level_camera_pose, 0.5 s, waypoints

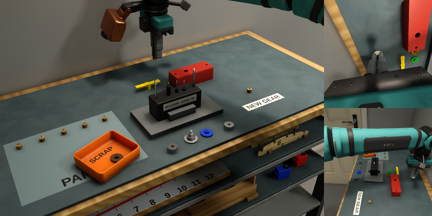R -24 455 951, -1 100 0, 49 1 -87, 7. Camera 520, -1 56 83, 100 2 0
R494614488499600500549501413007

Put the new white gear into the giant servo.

R500592469500600500549501413000
